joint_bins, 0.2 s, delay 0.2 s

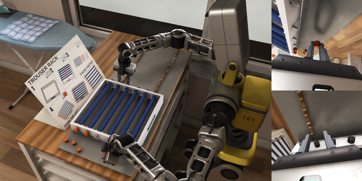R joints 90 14 -90 60 87 -87 -44, 575 -82 57, 8 0 -100, -100 0 -8, 42. L joints 75 88 -81 116 76 -54 49, 451 377 56, 52 -11 -85, -21 95 -25, 17. Torso joints 380. Base. Camera 68 906 1063, 29 -65 -70, -92 -39 -2

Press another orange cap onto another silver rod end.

129 137 128 153 131 123 144 96 137 118 119 101 170 126 123 0 127 128 128 128
